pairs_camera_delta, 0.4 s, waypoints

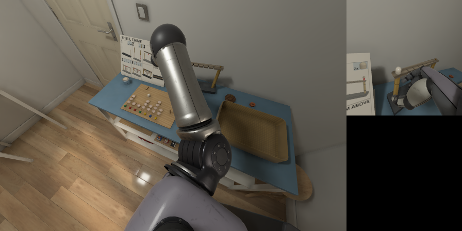R -21 -336 748, -19 -12 97, 94 -31 15, 22, tips 13 16 104, 13 64 105, 5 37 62, -8 34 55. Base. Head -55 58. Camera 1492, 0 -53 -85

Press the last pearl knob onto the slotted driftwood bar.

position x=-100 y=+124 z=+53 rotation rx=+5.5 ry=-7.3 rz=-5.8 grip=+1 thumb thumb_x=+0 thumb_y=+0 thumb_z=+0 index index_x=+0 index_y=+0 index_z=+0 middle middle_x=+0 middle_y=+0 middle_z=+0 ring ring_x=+0 ring_y=+0 ring_z=+0 | base forward=+0 left=+0 turn_left=+0.0
